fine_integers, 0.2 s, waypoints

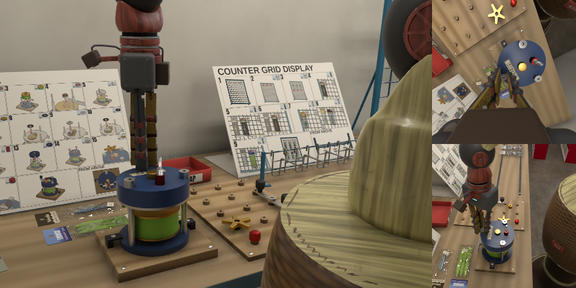R 468 -148 153, 0 0 -100, -40 92 0, 15. Camera 84 472 385, 36 -89 -28, -93 -38 2
46779,-14767,15252,-6384,30754,10,1469

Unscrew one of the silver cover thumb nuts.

46791,-14877,15306,-13972,28049,-5,878
